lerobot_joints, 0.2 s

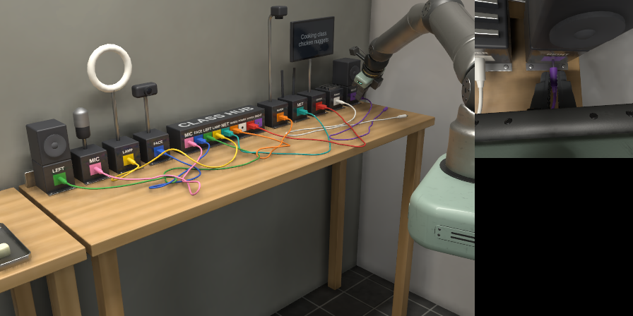R joints 64 69 21 51 -22 26 -34, 531 -671 40, 42 -43 -80, -28 -90 34, 9. Torso joints 502. Camera -73 1084 497, 50 -79 -35, -85 -53 -3
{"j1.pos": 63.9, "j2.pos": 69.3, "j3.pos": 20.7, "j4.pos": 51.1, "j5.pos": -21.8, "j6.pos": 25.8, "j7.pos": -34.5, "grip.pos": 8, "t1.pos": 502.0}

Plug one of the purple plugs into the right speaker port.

{"j1.pos": 63.0, "j2.pos": 70.7, "j3.pos": 20.8, "j4.pos": 48.2, "j5.pos": -21.8, "j6.pos": 27.2, "j7.pos": -34.6, "grip.pos": 0, "t1.pos": 502.0}
